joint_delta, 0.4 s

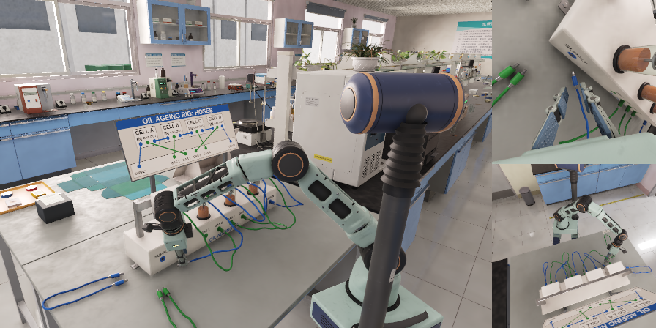R joints -56 42 6 78 -34 65 3, 433 444 73, 39 -22 -89, 87 -24 44, 30. Torso joints 272. Base. Camera -441 663 727, 83 -43 -34, -45 -89 2

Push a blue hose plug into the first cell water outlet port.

R505506499504498487501500 B500500500
